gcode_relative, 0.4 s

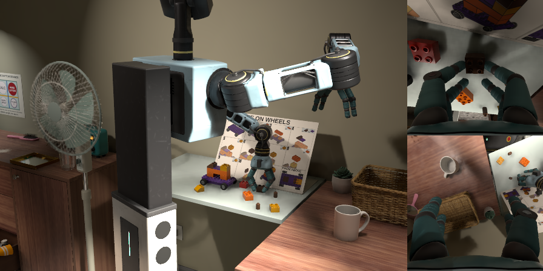R 491 -257 387, 0 0 -100, 0 100 0, 112, tips 19 -66 131, 19 66 131, -19 66 131, -19 -66 131. L 471 50 23, -9 -5 -99, 49 -87 0, 29, tips 19 22 131, 19 -23 131, -19 -20 131, -19 20 131. Base. Camera -842 -1188 721, 61 75 -26, 77 -64 0

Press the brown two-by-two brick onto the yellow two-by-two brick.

T2 G91 G1 X0.0 Y0.0 Z0.0 A0.0 B0.0 C0.0 S30.9
T2 M100 (thumb) 0.0 1.8 0.1
T2 M100 (index) 0.0 -2.6 0.1
T2 M100 (middle) 0.0 5.7 0.0
T2 M100 (ring) 0.0 -4.3 0.0
